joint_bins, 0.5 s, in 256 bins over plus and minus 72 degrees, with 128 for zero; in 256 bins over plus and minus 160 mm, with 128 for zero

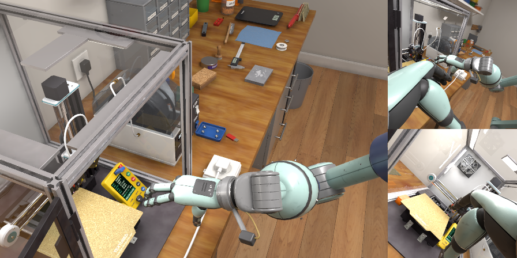R joints 27 19 -47 132 -14 -90 36, 504 -58 172, 47 -6 -88, 87 19 45, 96, tips 15 -13 123, 24 106 124, 6 107 125, -10 40 66. L joints 19 57 0 133 113 -76 30, 334 168 303, -47 -60 -65, -77 63 -2, 96, tips 15 12 123, 21 -106 124, 4 -106 125, -13 -107 122. Torso joints 415. Camera 283 348 812, 30 -69 -66, -92 -40 0

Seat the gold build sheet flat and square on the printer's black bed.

done
